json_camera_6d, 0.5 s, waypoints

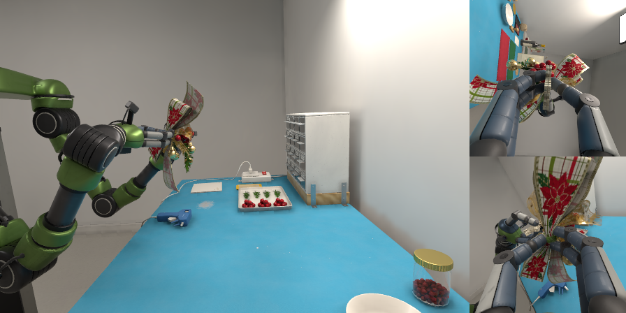R -194 -62 714, 62 -9 78, 75 37 -55, 4, tips 0 -10 143, 12 15 147, -12 8 144. L -166 -72 802, 42 11 -90, -2 -99 -13, 1, tips 0 9 144, 12 -8 146, -12 -8 145. Camera 364, -6 -98 -17
{"right": {"position": [-0.194, -0.062, 0.714], "rotation": [0.240, -0.925, -0.293, 0.748, 0.369, -0.552], "gripper": 0.004, "thumb": [0.000, -0.010, 0.143], "index": [0.012, 0.015, 0.147], "middle": [-0.012, 0.008, 0.144]}, "left": {"position": [-0.166, -0.072, 0.802], "rotation": [0.905, -0.079, 0.418, -0.025, -0.991, -0.133], "gripper": 0.001, "thumb": [0.000, 0.009, 0.144], "index": [0.012, -0.008, 0.146], "middle": [-0.012, -0.008, 0.145]}}

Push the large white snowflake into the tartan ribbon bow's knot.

{"right": {"position": [-0.194, -0.062, 0.714], "rotation": [0.239, -0.925, -0.294, 0.748, 0.369, -0.552], "gripper": 0.000, "thumb": [0.000, 0.007, 0.134], "index": [0.012, -0.004, 0.139], "middle": [-0.012, -0.005, 0.139]}, "left": {"position": [-0.166, -0.072, 0.802], "rotation": [0.905, -0.079, 0.418, -0.025, -0.991, -0.133], "gripper": 0.001, "thumb": [0.000, -0.015, 0.131], "index": [0.012, 0.017, 0.130], "middle": [-0.012, 0.015, 0.132]}}
